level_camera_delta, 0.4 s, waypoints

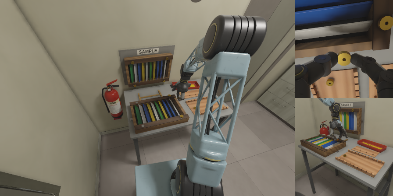R 284 675 695, 0 100 1, -7 -1 100, 20, tips 0 -22 175, 30 106 172, 0 21 178, -30 95 176. Base. Camera 796, 0 70 71, 100 0 0

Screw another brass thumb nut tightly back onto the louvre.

R409500497500402500485t500513495i500503498m500480492r500500500 B500500500
